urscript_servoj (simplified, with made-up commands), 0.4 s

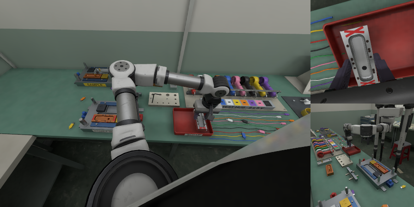R joints 2 96 93 120 86 84 83, 440 -372 60, 0 0 -100, 41 91 0, 46. Torso joints 600. Base. Head -22 52. Camera 240 -29 584, 57 -23 -79, -38 -93 0
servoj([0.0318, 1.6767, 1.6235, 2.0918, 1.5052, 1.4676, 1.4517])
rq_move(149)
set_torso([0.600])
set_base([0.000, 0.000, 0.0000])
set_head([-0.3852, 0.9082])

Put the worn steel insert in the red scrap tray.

servoj([0.0366, 1.6486, 1.6739, 2.0888, 1.5534, 1.4383, 1.4487])
rq_move(172)
